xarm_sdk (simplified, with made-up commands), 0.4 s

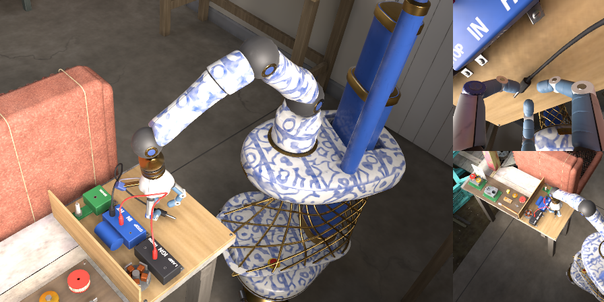R 510 152 747, -15 2 -99, -60 -80 8, 31, tips 0 -23 132, 20 12 133, -20 12 132. Camera 704 959 1787, -29 -66 -70, -95 30 11
arm.set_servo_cartesian([510.1, 151.7, 746.7, 175.4, 7.6, -37.4])
arm.set_gripper_position(184)
arm.move_thumb(0.0, -23.5, 132.3)
arm.move_index(20.3, 11.8, 132.7)
arm.move_middle(-20.0, 11.9, 132.2)

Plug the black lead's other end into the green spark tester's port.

arm.set_servo_cartesian([511.9, 152.6, 728.0, 175.5, 7.5, -37.3])
arm.move_thumb(0.0, -23.6, 132.3)
arm.move_index(20.1, 12.0, 132.2)
arm.move_middle(-20.2, 12.1, 132.3)
